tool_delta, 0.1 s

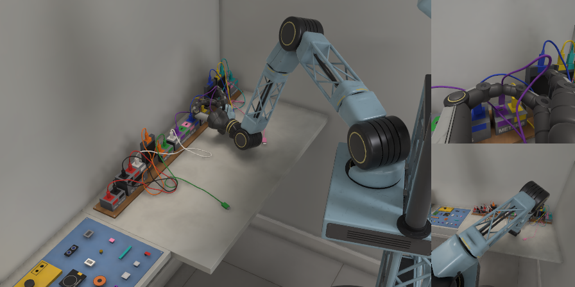R -86 1363 2032, -67 -10 74, 74 6 67, 0, tips 0 -12 159, 30 95 177, 0 7 162, -30 94 176. Base. Camera 2290, -1 61 79, 100 2 0

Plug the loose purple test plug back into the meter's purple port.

R500500504500500500500t500506496i500500500m500491494r500499501 B500500500
